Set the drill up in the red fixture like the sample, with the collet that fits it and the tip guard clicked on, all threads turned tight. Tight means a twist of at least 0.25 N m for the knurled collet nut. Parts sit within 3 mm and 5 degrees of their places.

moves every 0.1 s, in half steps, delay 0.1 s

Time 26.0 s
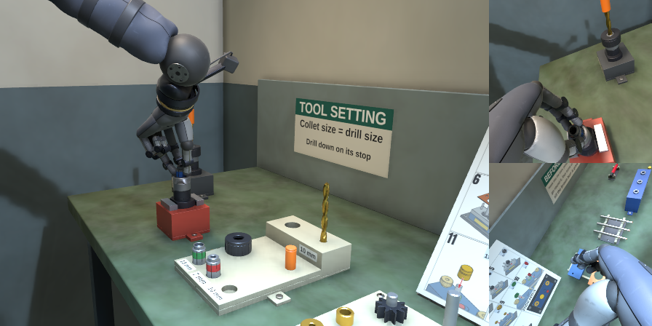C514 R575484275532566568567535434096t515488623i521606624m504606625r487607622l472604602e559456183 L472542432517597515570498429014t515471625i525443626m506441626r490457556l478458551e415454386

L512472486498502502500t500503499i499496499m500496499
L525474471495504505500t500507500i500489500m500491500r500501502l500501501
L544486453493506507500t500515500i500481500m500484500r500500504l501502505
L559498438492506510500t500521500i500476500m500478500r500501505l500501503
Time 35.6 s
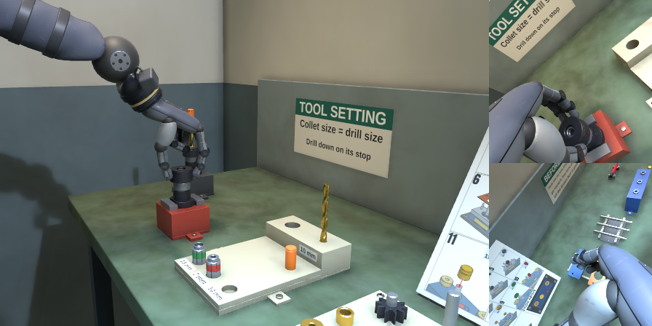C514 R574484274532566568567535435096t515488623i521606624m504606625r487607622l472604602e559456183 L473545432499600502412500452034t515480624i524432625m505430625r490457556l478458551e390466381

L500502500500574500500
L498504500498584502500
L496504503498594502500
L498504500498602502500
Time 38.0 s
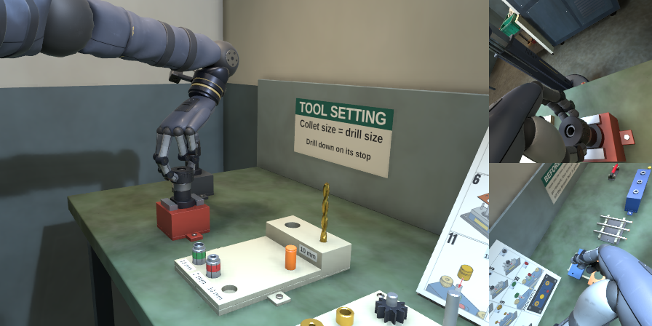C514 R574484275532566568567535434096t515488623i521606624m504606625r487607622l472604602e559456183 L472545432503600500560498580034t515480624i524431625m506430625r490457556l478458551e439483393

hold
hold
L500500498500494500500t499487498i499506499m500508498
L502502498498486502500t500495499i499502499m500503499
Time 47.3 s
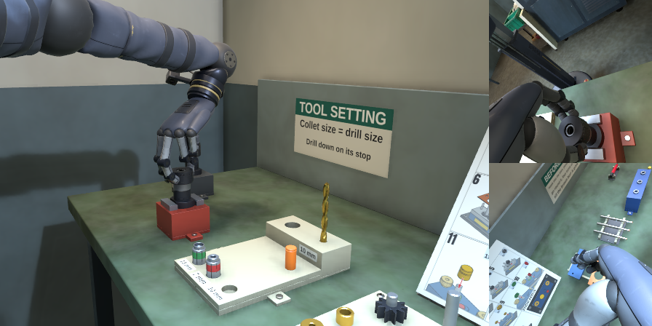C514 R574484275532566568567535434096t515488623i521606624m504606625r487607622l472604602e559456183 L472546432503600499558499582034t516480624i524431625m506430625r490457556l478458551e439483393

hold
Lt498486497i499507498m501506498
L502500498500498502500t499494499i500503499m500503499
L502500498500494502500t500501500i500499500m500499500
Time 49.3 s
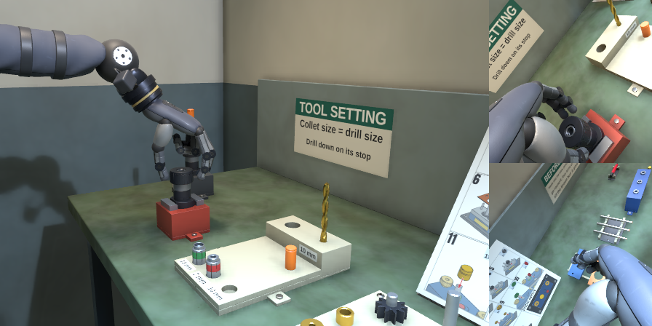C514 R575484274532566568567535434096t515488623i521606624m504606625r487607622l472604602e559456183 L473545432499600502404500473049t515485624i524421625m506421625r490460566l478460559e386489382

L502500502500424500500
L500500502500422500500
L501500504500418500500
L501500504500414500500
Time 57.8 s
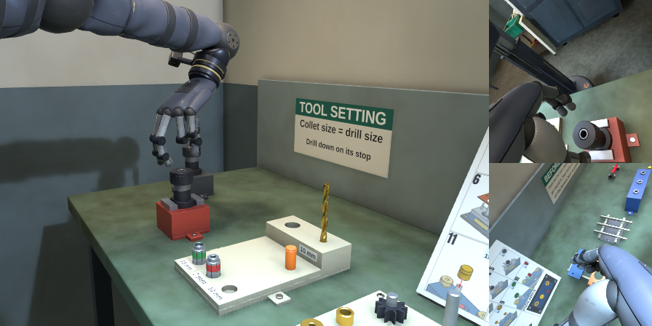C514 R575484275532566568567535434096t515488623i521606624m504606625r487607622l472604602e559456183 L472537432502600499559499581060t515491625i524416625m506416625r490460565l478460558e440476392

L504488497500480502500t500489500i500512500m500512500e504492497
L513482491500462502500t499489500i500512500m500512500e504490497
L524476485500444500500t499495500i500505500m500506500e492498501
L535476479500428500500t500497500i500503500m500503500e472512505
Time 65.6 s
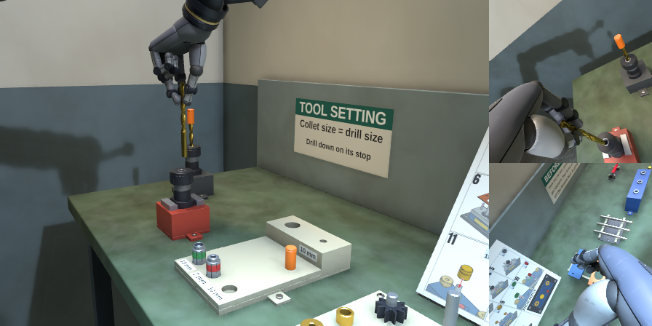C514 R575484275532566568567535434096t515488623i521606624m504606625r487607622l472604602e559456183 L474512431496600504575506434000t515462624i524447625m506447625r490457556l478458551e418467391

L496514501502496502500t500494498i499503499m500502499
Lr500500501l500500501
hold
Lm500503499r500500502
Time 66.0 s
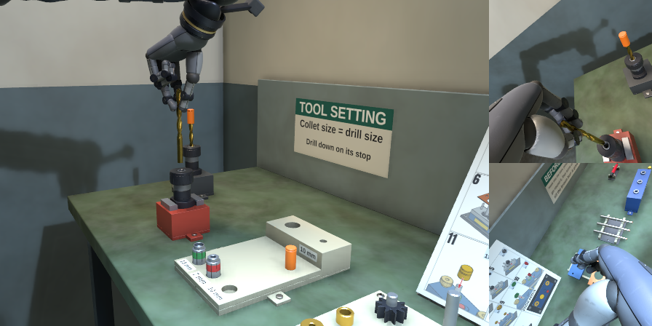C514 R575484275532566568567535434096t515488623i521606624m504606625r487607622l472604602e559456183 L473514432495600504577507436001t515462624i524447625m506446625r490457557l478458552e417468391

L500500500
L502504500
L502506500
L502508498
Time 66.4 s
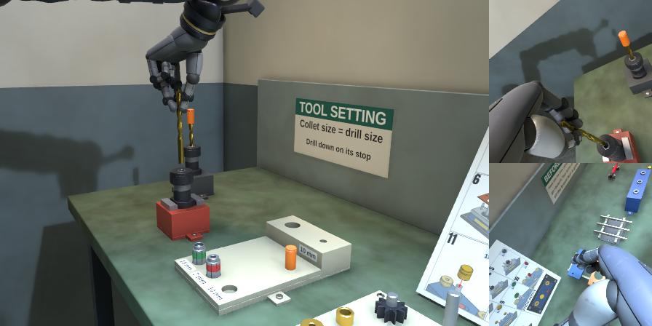C514 R575484275532566568567535434096t515488623i521606624m504606625r487607622l472604602e559456183 L473515432495600504576507436001t515462624i524447625m506446625r490457558l478458552e418468391

L502508498
L502508498500500498500
L502506498
hold
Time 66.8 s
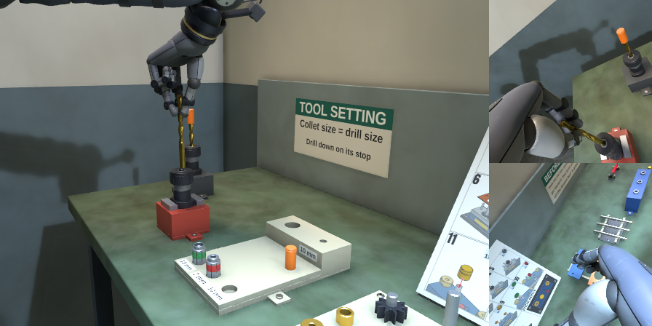C514 R575484275532566568567535434096t515488623i521606624m504606625r487607622l472604602e559456183 L473517432495600504577506436001t515462624i524447625m506446625r490457558l478458552e418469391

hold
hold
L498500500500500502500
L498500500503500504500
hold
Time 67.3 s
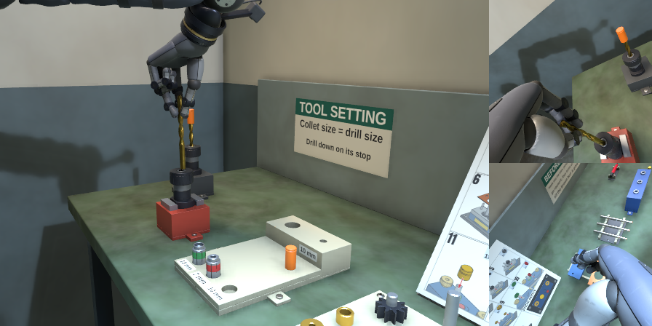C514 R575484275532566568567535434096t515488623i521606624m504606625r487607622l472604602e559456183 L473517432495600504577507436001t515462624i524447625m506446625r490457558l478458552e418469391

hold
L500498500500500502500
L500498500501500504500
hold
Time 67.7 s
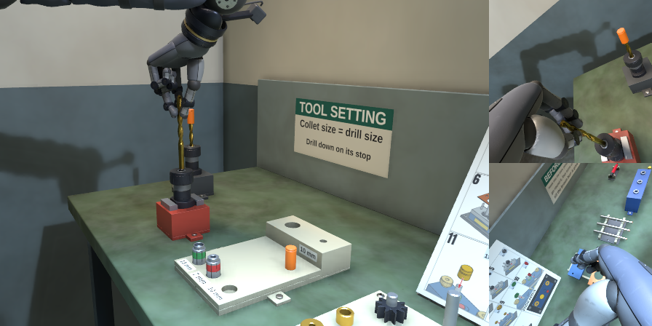C514 R575484275532566568567535434096t515488623i521606624m504606625r487607622l472604602e559456183 L473517432493600506576509436001t515462624i524447625m506446625r490457558l478458552e419469391

hold
L500502500
L500506500
L500508500
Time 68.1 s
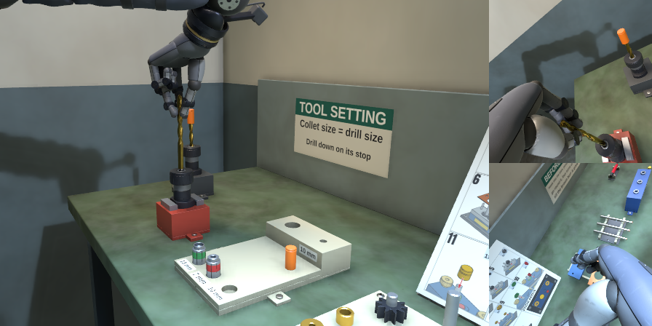C514 R575484275532566568567535434096t515488623i521606624m504606625r487607622l472604602e559456183 L473517432492600506576510436001t515462624i524447625m506446625r490457558l478458552e419469391

L500508498
L500506498
L500506500t502494498r500501500l501501501
hold
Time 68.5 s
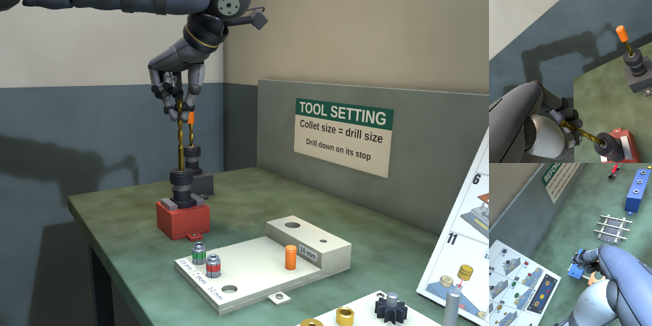C514 R575484275532566568567535434096t515488623i521606624m504606625r487607622l472604602e559456183 L473519432492600506576510436001t515462624i524447625m506446625r490457558l478458552e419469391

hold
hold
L500506500
L500514500
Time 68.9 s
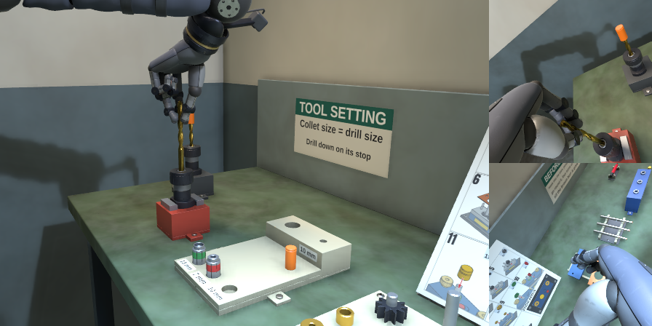C514 R575484275532566568567535434096t515488623i521606624m504606625r487607622l472604602e559456183 L473519432492600506576510436001t516462624i524447625m506447625r490458558l479459553e419470392

L498520500
L498524500
L500526498
L502524498
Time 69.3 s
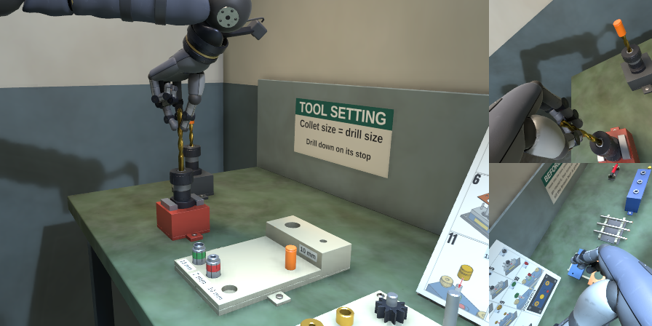C514 R575484275532566568567535434096t515488623i521606624m504606625r487607622l472604602e559456183 L473523432492600506576510436001t516462624i524447625m506447625r490458558l479459553e419471392

L500522500
L500522500
L500518500t500494499
L500514498
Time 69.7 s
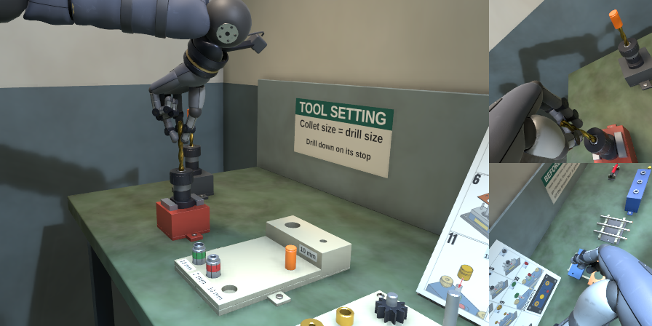C514 R575484275532566568567535434096t515488623i521606624m504606625r487607622l472604602e559456183 L473529432492600506576510436001t516462624i524447625m506447625r490458558l479459553e419473392

hold
L500502500
Lt500493497
Lt500494498
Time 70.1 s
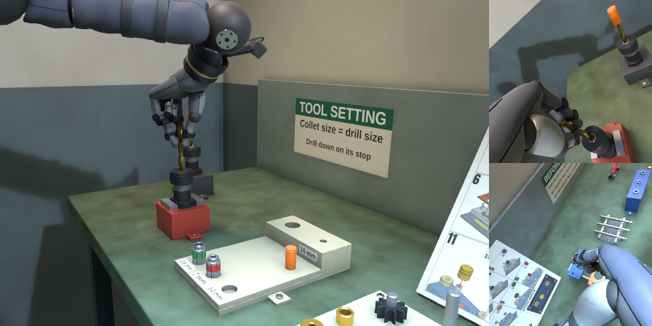C514 R575484274532566568567535434096t515488623i521606624m504606625r487607622l472604602e559456183 L473530432492600506576510436000t516462625i524447625m506447625r490458558l479459553e419474392

Lt500495498i499503499
L500500500t500498500i500501500m500501500
L500500500500500498500t500501500i500499500m500499500
L498508498505496493500t500502500i500498500m500498500e494498499
L496520499513488485500t500503500i500496500m500496500
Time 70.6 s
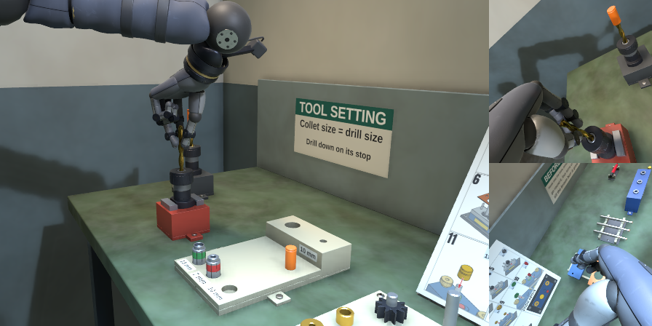C514 R575484274532566568567535434096t515488623i521606624m504606625r487607622l472604602e559456183 L473530432493600506577509436002t515463625i524446626m506446625r490458558l479459553e418473392

L495524497523478473500t500504500i500496500m500495500
L495526495532466467500t500511500i500488500m500487500r500501503l500501502
L497526494535456469500t500518500i500481500m500481500r500502503l501502503
L499530496532452476500t500520500i500479500m500479500r500502504l501502503
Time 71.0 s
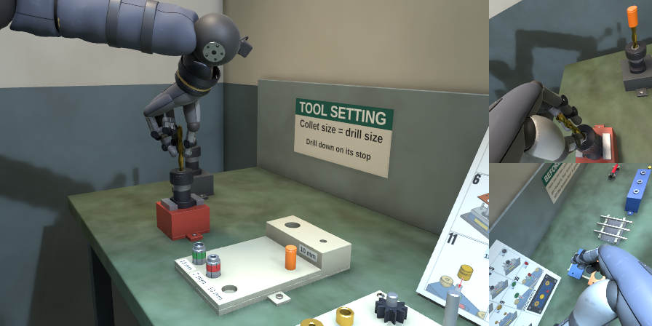C514 R574484275532566568567535434096t515488623i521606624m504606625r487607622l472604602e559456183 L473535432508597522587505451013t515468625i524440626m506440625r490459559l478460554e414476392

L500536498520460488500r500501503l501501503
L502542500506472497500l500500502
L502538500500486500500r500500502
L500526500r500500502l500500501e507522503
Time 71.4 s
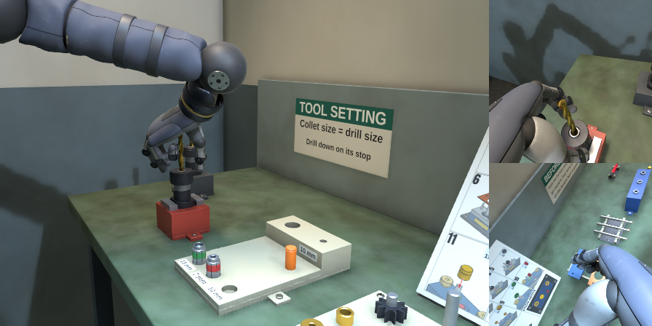C514 R575484274532566568567535434096t515488623i521606624m504606625r487607622l472604602e559456183 L473543432509591540598500478053t515487625i524420626m506419625r490460563l479462557e419480393

L498512500l500500501e500520502
hold
Lr500499501l500499501
hold
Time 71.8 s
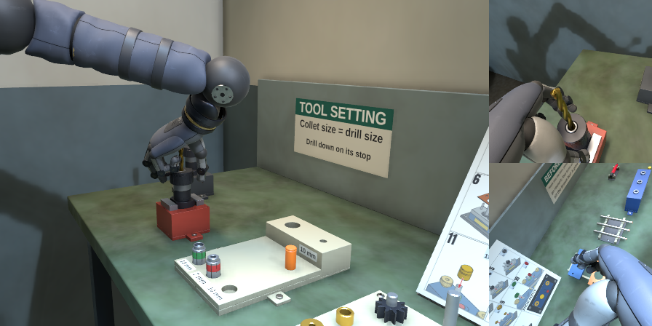C514 R574484275532566568567535434096t515488623i521606624m504606625r487607622l472604602e559456183 L473546432508591540598501480054t515488625i524419626m506419625r490460565l479461559e420483394

Lt500496500i500504500m500504500
Lt500488500i500512500m500512500
L498498498t500488500i500513500m500512500
Lt500489500i499508500m500511500
L500498500500502498500t500500499i499502499m500501499
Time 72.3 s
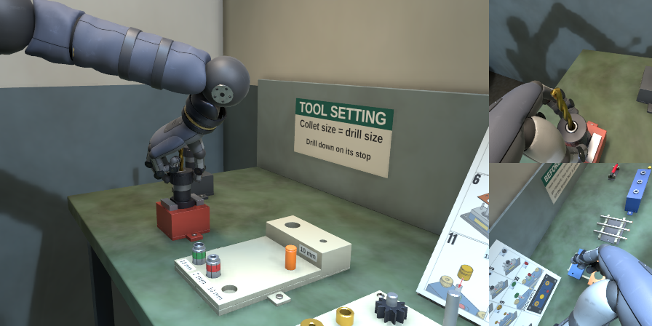C514 R575484275532566568567535434096t515488623i521606624m504606625r487607622l472604602e559456183 L473546432508591540598501480037t515480625i524429626m506427626r490460566l479461559e419483394

L500500500500506498500t501486497i499508498m500507497r500500499l500500499
L500500500500518500500t502472491i498515496m499514494r500500497l501500497
L496498501500550500500t503462486i498520494m499519493
L494498503500582500500r500500497
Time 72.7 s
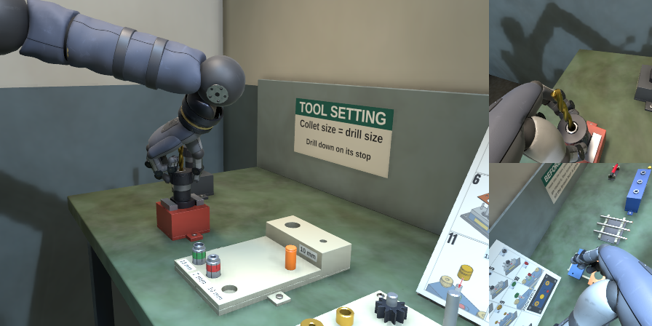C514 R575484275532566568567535434096t515488623i521606624m504606625r487607622l472604602e559456183 L473546432513592538595500469033t516478624i524430625m506428625r490460564l479461558e413483393

L493498503500598500500t503463486i498520494m500519493r500500497l501500498
L493498503500600498500l500500498
L495498505500600498500r500500497l500500498
L497498507502600498500t500462485r500500497l500500498
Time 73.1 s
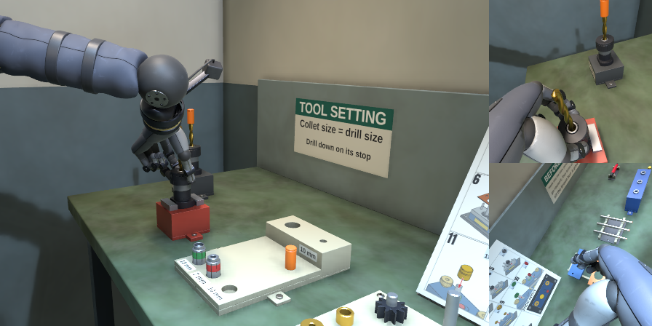C514 R574484275532566568567535434096t515488623i521606624m504606625r487607622l472604602e559456183 L472546432533592523559499419032t518478625i525431625m506430625r490460561l479461555e394487387

L499498504502592498500
L499498504500582498500t500462485r500499497l500499498
L501498504500564498500
L500496502502534498500t495463486m500516495
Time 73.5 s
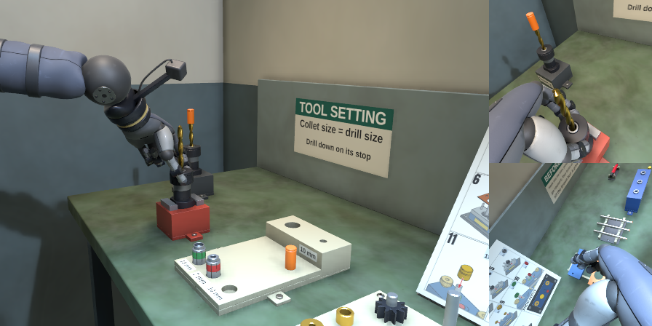C514 R574484275532566568567535434096t515488623i521606624m504606625r487607622l472604602e559456183 L472547432540592495489499401032t522478625i525431625m505432624r490459558l479460553e377491376

L502494498500512498500t493462485m501514495r499499499l500499499
L502494498
Lt490462485r499499499l500499499
hold
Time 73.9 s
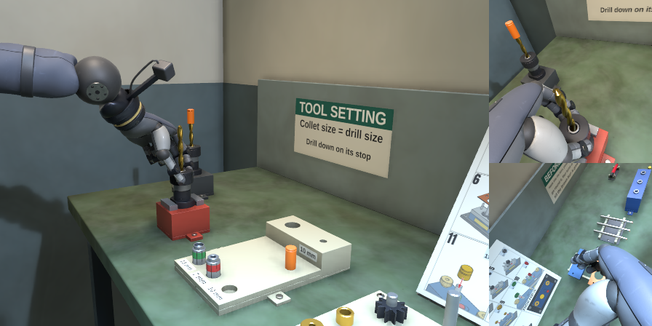C514 R575484275532566568567535434096t515488623i521606624m504606625r487607622l472604602e559456183 L472547433540592492481500402032t523479625i524431625m505432624r490458557l478459551e376491376

hold
Lt489462485i497518494r500499499
L501492496
L501490496t488462485m501513496r500499500
L501490496
hold
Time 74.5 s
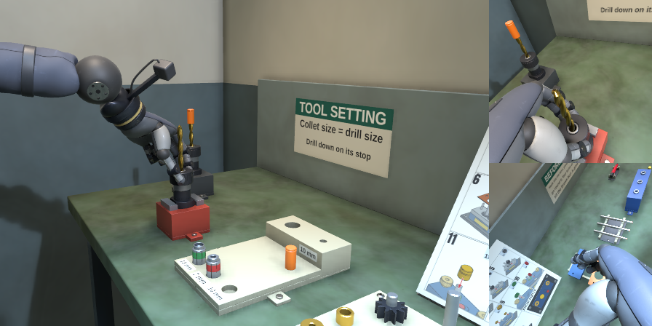C514 R575484275532566568567535434096t515488623i521606624m504606625r487607622l472604602e559456183 L472546432540591492481500402032t520479625i523431625m505431625r490457556l478458551e376491376

Lt489462484i499519494m501515495
hold
L499498496500500500500t488462484
Li498516495
hold
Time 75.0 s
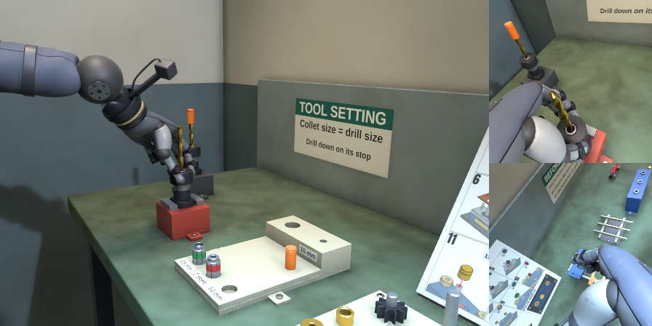C514 R575484275532566568567535434096t515488623i521606624m504606625r487607622l472604602e559456183 L473546432540591493482500402031t517478625i525433625m506430625r490457556l478458551e377491376

hold
Lt493464486i497514496m500517494
L494496499500502500500t494482495i499507498m500508497
L496494499500498500500t500501500i500499500m500500501
L496494499500496500500t500502500i500499500m501499500
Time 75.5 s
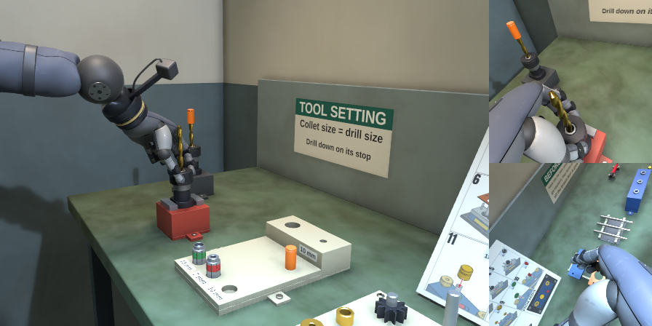C514 R575484275532566568567535434096t515488623i521606624m504606625r487607622l472604602e559456183 L473546432540591494484500401032t517478625i525433625m505429625r490457556l478458551e377491376

L495496497498496500500t500502500i500497500m501497500
L495500497498496500500t500502500i500497500m500497500
L497502496500490500500t499508500i500491500m500492500r500501502l500501502
L497502496498468500500t498506500i499490500m500492500r500503504l500501503
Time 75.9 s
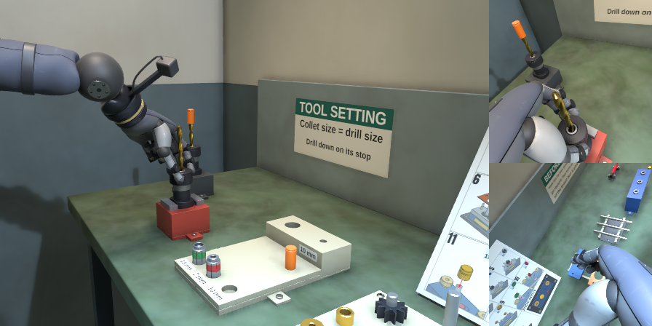C514 R575484275532566568567535434096t515488623i521606624m504606625r487607622l472604602e559456183 L472545432541591495488500401040t517482625i525429625m506425626r490457556l478458551e377491376

L499502494498444500500t498503500i498492500m500496500r500502506l501503504
L501500496500432500500i499498500m500501500r500501503l501501505
L503500495502430502500r500500502
L503500495500430502500t500499500r500500502l500500503
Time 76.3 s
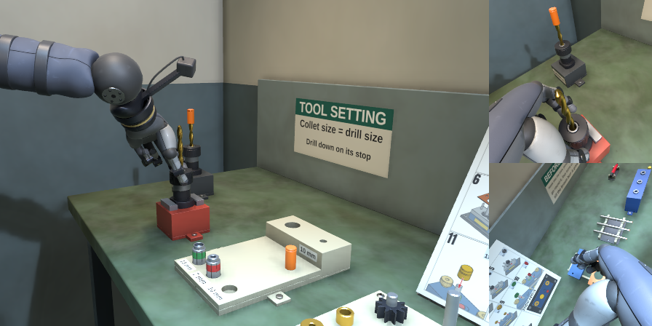C514 R574484275532566568567535434096t515488623i521606624m504606625r487607622l472604602e559456183 L472546432540591511529499404051t515486625i524420625m506420626r490460561l478461556e382490380

L503500495500436500500
L502500498500460500500r500500502l500500502
Lr500500502
Lr500500502l501500501
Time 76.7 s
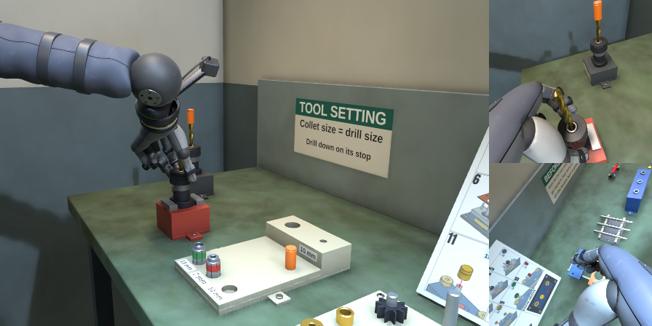C514 R575484275532566568567535434096t515488623i521606624m504606625r487607622l472604602e559456183 L473545432533591526562500422050t515486625i524421625m506421626r490460564l478461559e394488387

Lr500500502
hold
hold
L502502500
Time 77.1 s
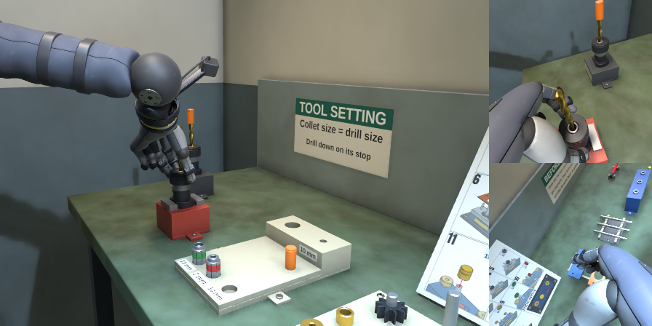C514 R575484275532566568567535434096t515488623i521606624m504606625r487607622l472604602e559456183 L472545432532591525562500421050t515486625i524421625m506421626r490460566l479461560e394488387

L500506502
hold
hold
hold
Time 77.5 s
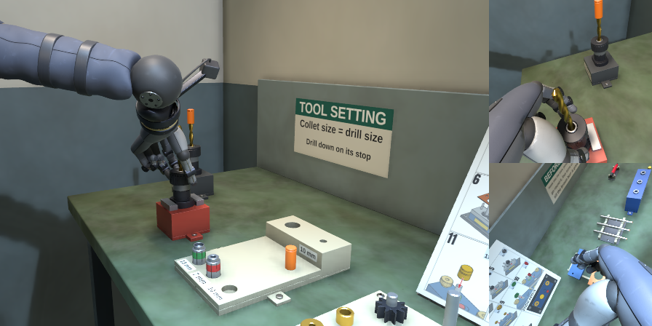C514 R575484275532566568567535434096t515488623i521606624m504606625r487607622l472604602e559456183 L472546432532591525562500421050t515486625i524421625m506421626r490460566l479461560e395488387

L500500500t500494500i500506500m500507500
L498500500498500502500t500488500i500512500m500513500
Lt500488500i500512500
L500500500t500497499i499501500m500502499
Lt501484495i498504498m500507496r500500498l500500498
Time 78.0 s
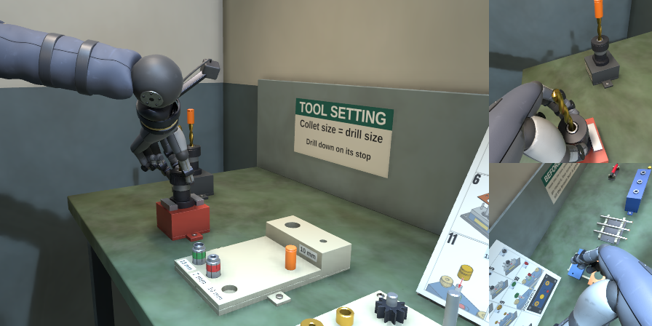C514 R575484275532566568567535434096t515488623i521606624m504606625r487607622l472604602e559456183 L472546432531592525562500421035t515480625i525430626m506428627r490460566l479461560e395488387

L502502500500496500500t502470489i498511496m500514493r500500497
L502500500500468500500t503464487i498516495m500518493l501500497
Re500500500 L502498498500452500500t503466488r500500497e559486521
L500500500500502500500t504464487i498517495m499520493r500500497l501499497
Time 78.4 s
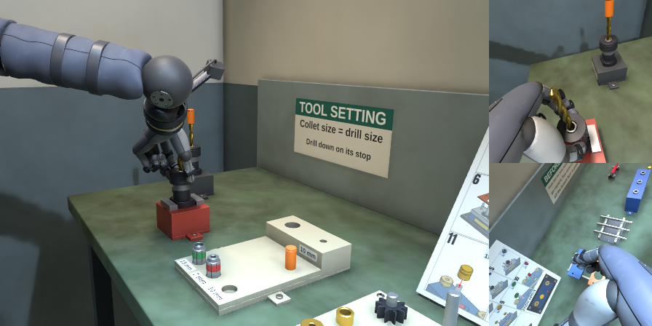C514 R575484275532566568567535434096t515488623i521606624m504606625r487607622l472604602e559456183 L473547432526592530576500435033t513477624i524430625m507427625r490460563l479461557e402486390

L494500503500566500500t506465487m498521492
L493500503500600498500t505468489i498516496m499519493r500500497l500500498
L495498505500600498500t503464487i498517496m500519493l500500498
L499496504502564498500t497463486m501516495r500499497l500500498
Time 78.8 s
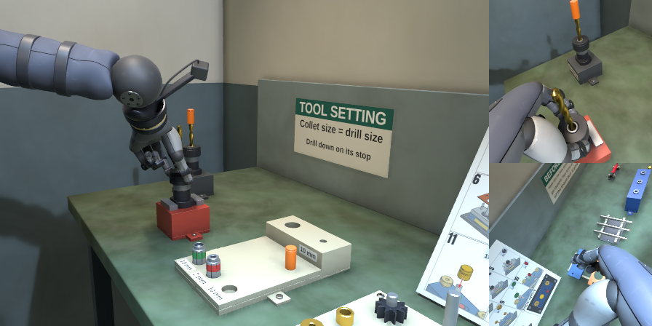C514 R574484274532566568567535435096t515488623i521606624m504606625r487607622l472604602e559456183 L472547432538592513535499406032t522478624i523430625m505431624r490460560l479460554e388489384

L504496499502526498500t492463486m501514496l500499498
L506494497t489463485i499517495m501512496r500499498l500499498
hold
L500500498500500500500t488463485r500499499l500499499
